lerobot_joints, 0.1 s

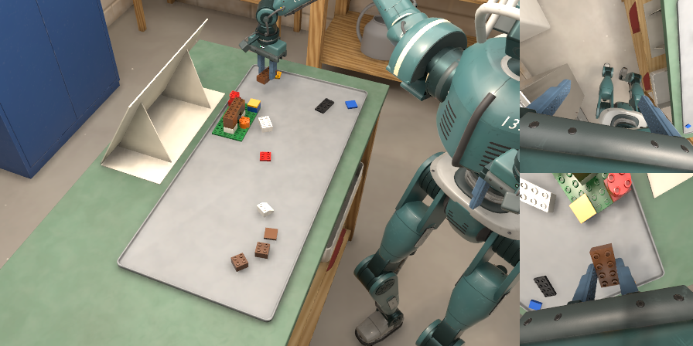R joints 49 115 -92 82 -64 55 -59, 143 -698 89, 0 0 -100, 30 -95 0, 30. L joints -19 133 56 121 -41 90 -120, 295 192 404, 0 0 -100, 0 -100 0, 110. Torso joints 452. Base. Camera 907 391 1089, -38 -56 -74, -83 56 0
{"right_j1.pos": 49.4, "right_j2.pos": 114.8, "right_j3.pos": -91.5, "right_j4.pos": 82.0, "right_j5.pos": -64.2, "right_j6.pos": 55.4, "right_j7.pos": -58.9, "right_grip.pos": 28, "left_j1.pos": -19.0, "left_j2.pos": 132.9, "left_j3.pos": 56.4, "left_j4.pos": 121.1, "left_j5.pos": -40.9, "left_j6.pos": 90.4, "left_j7.pos": -120.2, "left_grip.pos": 100, "t1.pos": 452.3, "forward.pos": 0.0, "left.pos": 0.0, "turn_left.pos": 0.0}

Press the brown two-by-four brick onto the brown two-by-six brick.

{"right_j1.pos": 47.1, "right_j2.pos": 112.9, "right_j3.pos": -83.2, "right_j4.pos": 84.8, "right_j5.pos": -68.4, "right_j6.pos": 59.2, "right_j7.pos": -55.3, "right_grip.pos": 0, "left_j1.pos": -19.0, "left_j2.pos": 132.9, "left_j3.pos": 56.4, "left_j4.pos": 121.1, "left_j5.pos": -40.9, "left_j6.pos": 90.4, "left_j7.pos": -120.2, "left_grip.pos": 100, "t1.pos": 452.3, "forward.pos": -0.1, "left.pos": 0.1, "turn_left.pos": 0.0}
